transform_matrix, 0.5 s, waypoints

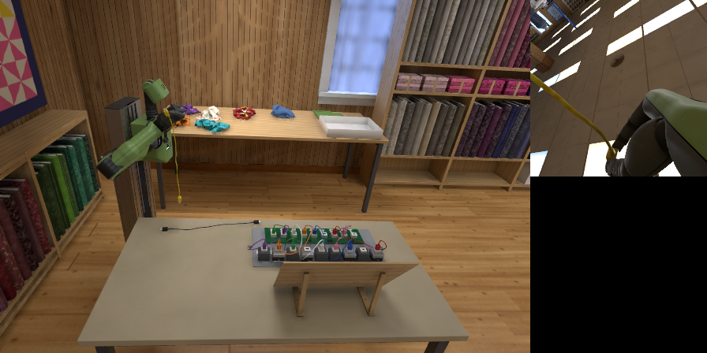R 345 -498 1410, -2 -91 42, 92 15 37, 3, tips 15 33 124, 16 57 125, 7 45 63, -10 42 56. Base. Camera 815 -1656 1801, -6 88 -47, 99 10 6
matrix: 0.403 0.915 -0.017 0.345 -0.390 0.155 -0.908 -0.498 -0.828 0.373 0.419 1.410; gripper: 0.003; thumb: 0.015 0.033 0.124; index: 0.016 0.057 0.125; middle: 0.007 0.045 0.063; ring: -0.010 0.042 0.056
base: 0.000 0.000 0.000

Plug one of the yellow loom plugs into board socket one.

matrix: 0.402 0.915 -0.017 0.345 -0.389 0.154 -0.908 -0.498 -0.829 0.372 0.418 1.471; gripper: 0.000; thumb: 0.016 0.045 0.120; index: 0.018 0.045 0.121
